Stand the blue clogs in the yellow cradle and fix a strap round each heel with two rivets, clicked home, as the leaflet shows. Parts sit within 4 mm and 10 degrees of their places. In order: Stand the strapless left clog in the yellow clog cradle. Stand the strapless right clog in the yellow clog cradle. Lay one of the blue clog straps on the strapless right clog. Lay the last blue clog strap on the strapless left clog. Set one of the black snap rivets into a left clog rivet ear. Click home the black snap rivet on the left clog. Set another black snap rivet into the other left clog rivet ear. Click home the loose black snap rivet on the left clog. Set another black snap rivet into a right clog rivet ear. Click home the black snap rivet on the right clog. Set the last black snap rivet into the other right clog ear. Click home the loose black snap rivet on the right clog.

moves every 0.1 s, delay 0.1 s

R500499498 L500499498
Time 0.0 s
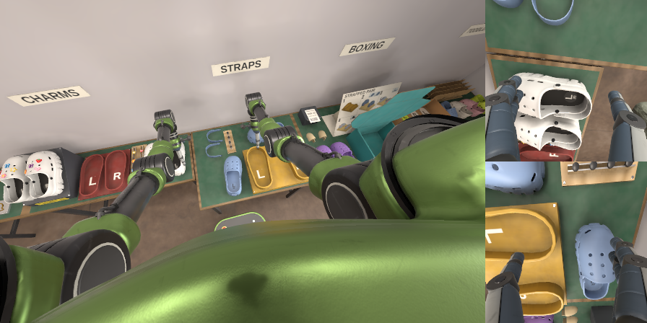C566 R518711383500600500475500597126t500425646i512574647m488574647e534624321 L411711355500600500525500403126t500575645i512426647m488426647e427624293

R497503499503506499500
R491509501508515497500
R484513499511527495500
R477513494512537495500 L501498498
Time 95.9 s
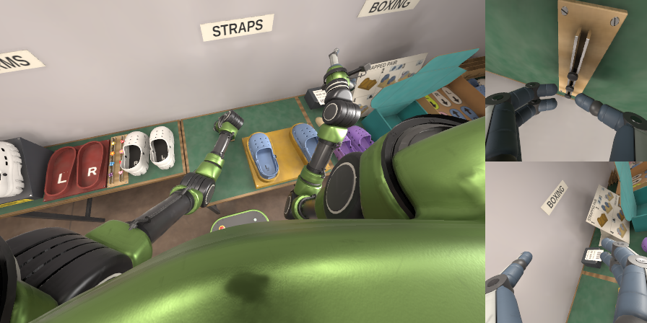C566 R590597382552527581559558444105t500438645i512560647m488560647e552651266 L475694391506579562406525477023t500521629i512480630m488481631e460635280

hold
hold
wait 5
L500503498
L500507498
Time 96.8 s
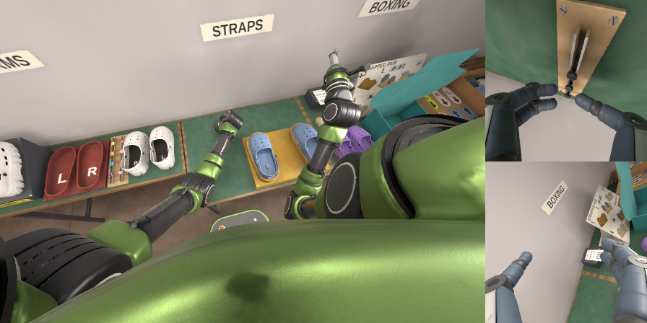C566 R590597382552527581559558444105t500438645i512560647m488560647e552651266 L475694392506579562406525477023t500521629i512480630m488481631e460635280

L501510497
L500509498
L500508498
L500507499
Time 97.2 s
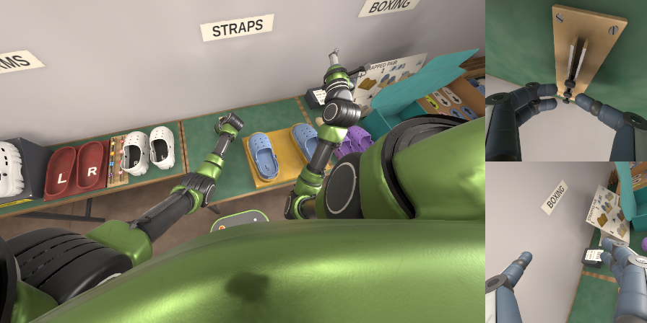C566 R590597382552527581559558444105t500438645i512560647m488560647e552651266 L475697391506579561406525477023t500521629i512480630m488481631e460635280

L500506499
L499505499
hold
L499501499
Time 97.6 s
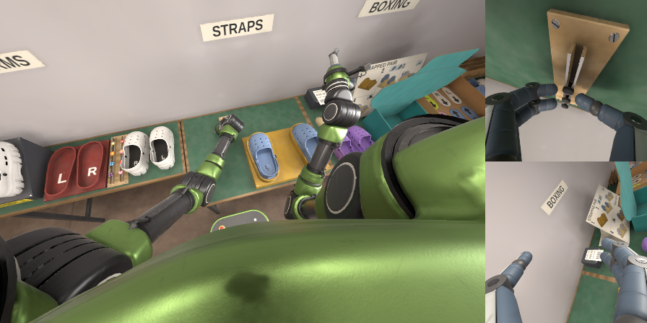C566 R590597382552527581559558444105t500438645i512560647m488560647e552651266 L475700391506579562406525477023t500521629i512480630m488481631e461635281

hold
Lt500496500i500505500m500505500
hold
Lt500496500i500505500m500505500
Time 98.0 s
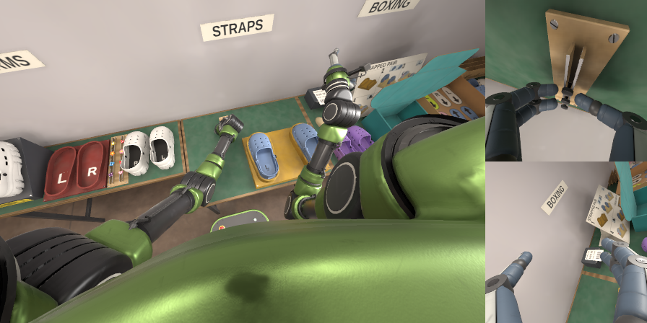C566 R590597382552527581559558444105t500438645i512560647m488560647e552651266 L475700391506579562406525477019t500519629i512483630m488483631e461635281

Lt500496500i500505500m500505500
Lt500496500i500505500m500505500
Lt500496500i500505500m500505500
Lt500501500i500499500m500505500
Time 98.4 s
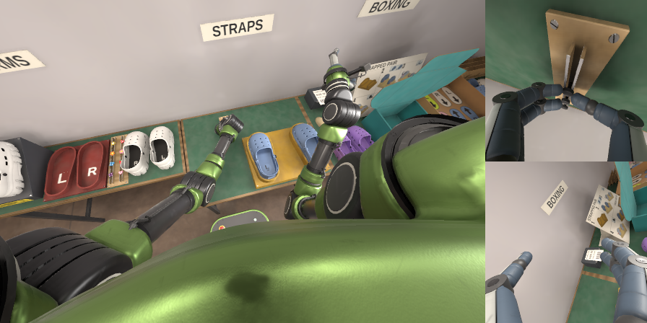C566 R590597382552527581559558444105t500438645i512560647m488560647e552651266 L475700391506579562406525477010t500515629i512487631m488489631e461635281

Lm500505500
Lm500505500
Lt500498499i500502499m500500499
L499498499
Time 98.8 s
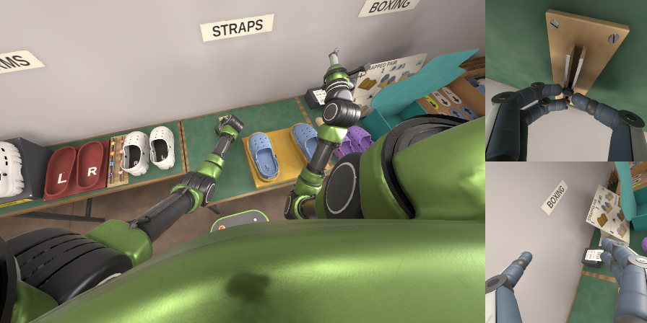C566 R590597382552527581559558444105t500438645i512560647m488560647e552651266 L475700391506579561406525477009t500516629i512486631m488494631e461635281

L499496499
L499493499
L500491499t500499500i500502500
L500490499
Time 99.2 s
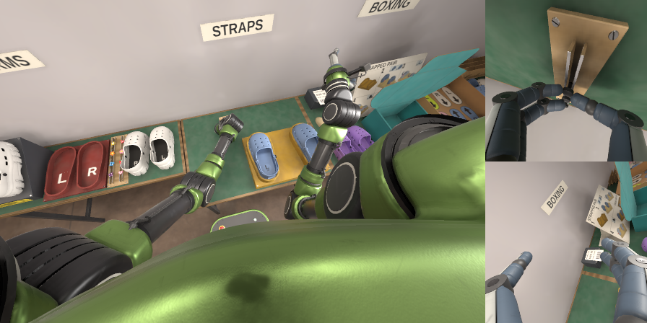C566 R590597382552527581559558444105t500438645i512560647m488560647e552651266 L475699391506579562406525477008t500515629i512487631m488492630e460635280

L500489498
L499489499
L499490499
L499493499
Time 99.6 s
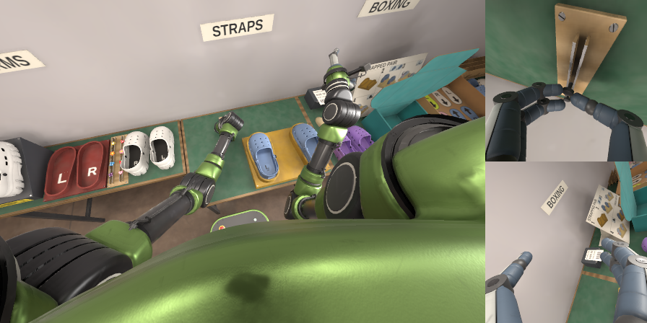C566 R590597382552527581559558444105t500438645i512560647m488560647e552651266 L475695391506579561406525477008t500515629i512487631m488492630e460635280

hold
hold
hold
L501486496501498497500
L503475492501496492500
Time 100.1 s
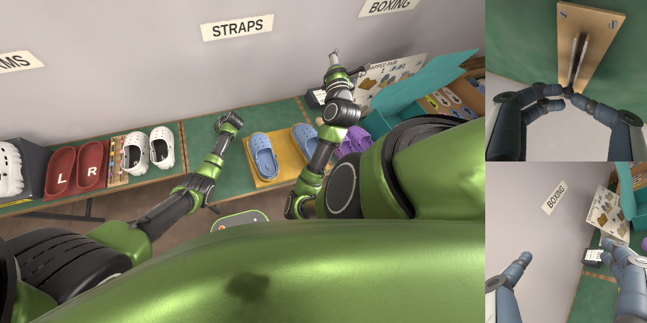C566 R590597382552527581559558444105t500438645i512560647m488560647e552651266 L475694391506579561406525477008t500515629i512487631m488492630e460635280

L507471481500489481500
L512476469499483470500
L516482458496479461500
L519487452494477456500
